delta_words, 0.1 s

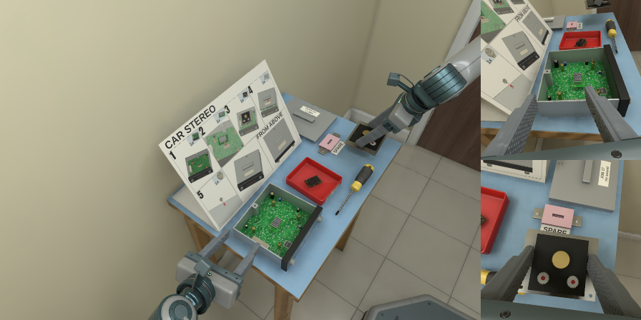R 330 717 682, -38 88 29, 59 0 81, 79. L -50 715 344, 42 47 78, 88 0 -47, 70. Base. Camera 815, -5 77 64, 100 7 0

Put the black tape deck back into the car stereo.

R left 58 up 4 near 48 tipaway 0 close 10 L right 0 B500500500
